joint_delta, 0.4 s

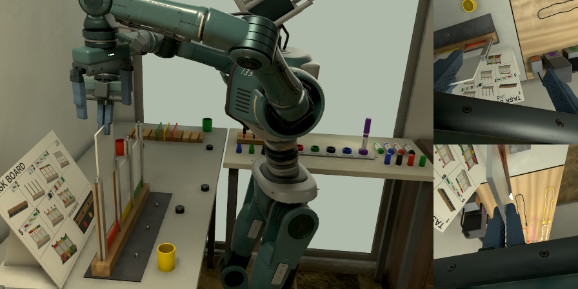R joints 109 -12 -96 50 -64 74 167, 512 179 373, 10 34 -93, -96 27 -1, 4. L joints 142 40 -133 67 -54 101 151, 496 355 490, 0 0 -100, 70 71 0, 110. Torso joints 484. Base. Camera 449 1257 763, -19 -91 -37, -98 19 3

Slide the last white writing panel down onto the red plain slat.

R433515453556460417522496 B500500500
